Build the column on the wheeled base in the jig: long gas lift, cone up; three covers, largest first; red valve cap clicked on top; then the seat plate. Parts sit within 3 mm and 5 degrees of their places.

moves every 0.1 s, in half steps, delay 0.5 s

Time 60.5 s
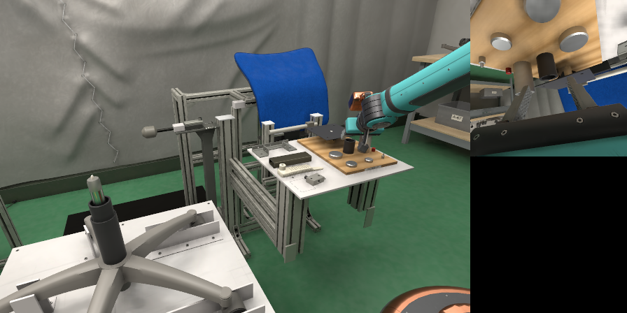C525 R605597490507564576400500510064

R500500500
hold
hold
R500498498
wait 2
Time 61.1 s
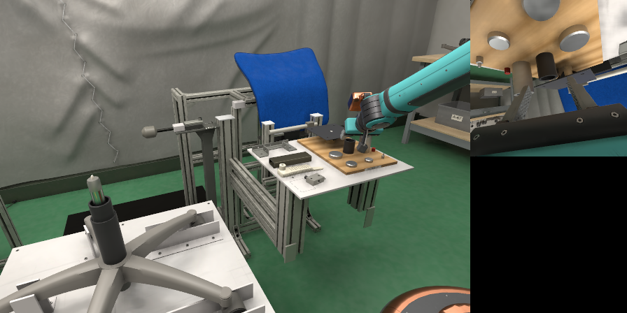C525 R605597490508564576401500510064

R500496498500500500486
hold
hold
hold
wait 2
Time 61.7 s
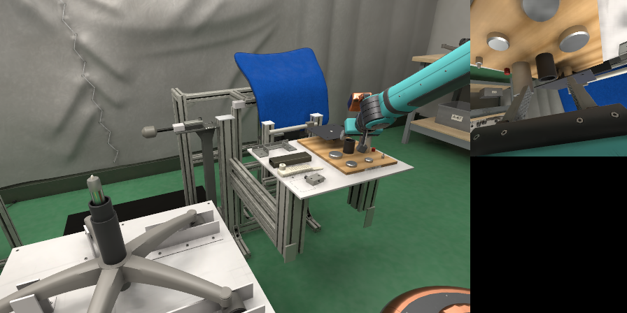C525 R605597490508564576401500510064

R503510510
R504520522
R505528532
R505528534
R505528532
R505524528
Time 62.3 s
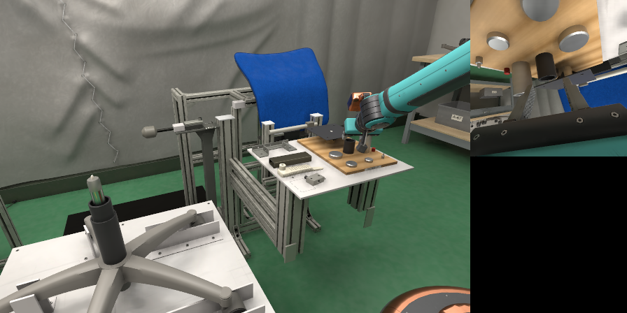C525 R605597490508564576401500510050

R502516518
hold
hold
hold
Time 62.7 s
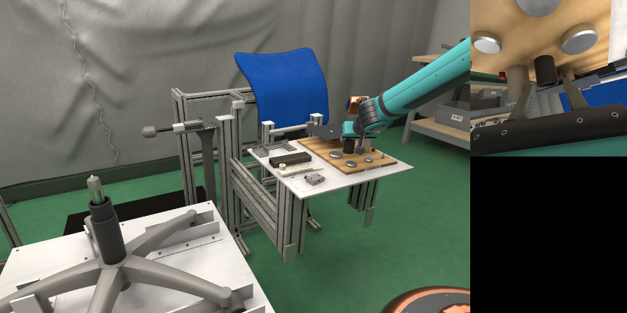C525 R605602496508564576401500510050

R500498500500500500460
R500498500500500500460
R500498500500500500460
R502498498500500500490
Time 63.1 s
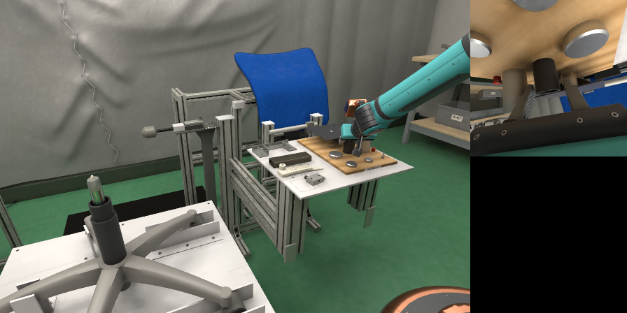C525 R606605498508564576401500510050

R502498498500500500490
R502498498500500500490
hold
hold
hold
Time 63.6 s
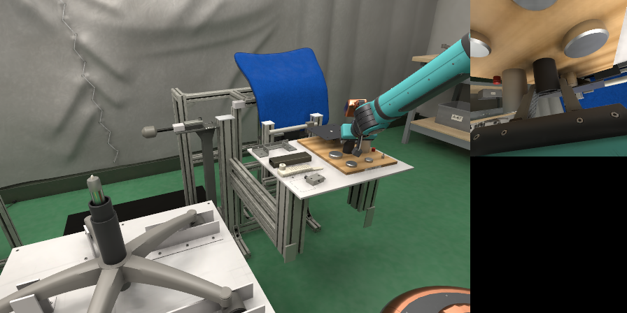C525 R606605499508564576401500510038

hold
R500478498
R498458498
R489430493500498500500
R481416488500496500500
R462414478500490500500
R445420469500486500500
R420432458500480500500
R401444449500474502500
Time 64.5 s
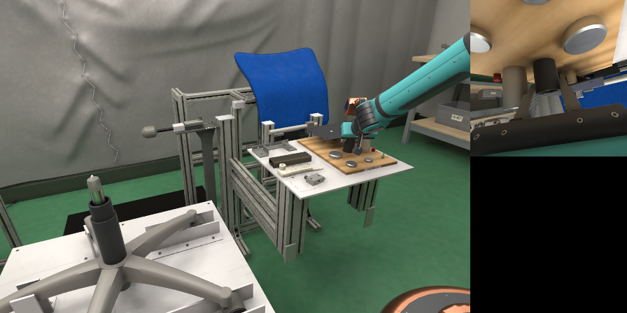C525 R605601498508564576401500510038

R388456441500470502500
R381466437500468502500
R378474435500468500500
R376478435500466500500
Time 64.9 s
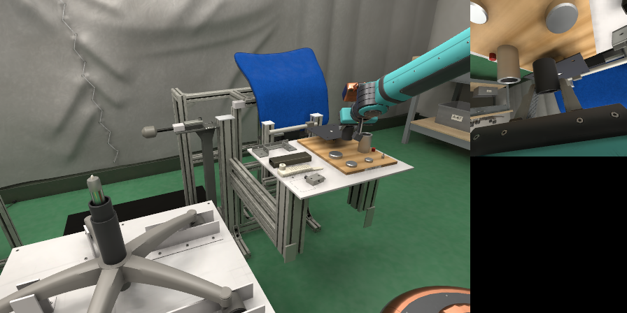C525 R598587495503564576400500504038

R377478433500466502500
R377478432500466502500
R377478431500468502500
R376478433499468502500
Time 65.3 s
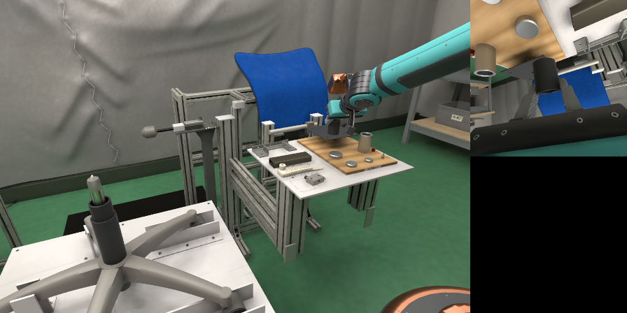C525 R579579485490564576401500487038

R376478432499468502500
R377478432499468502500
R377478432499468502500
R378476431499468502500
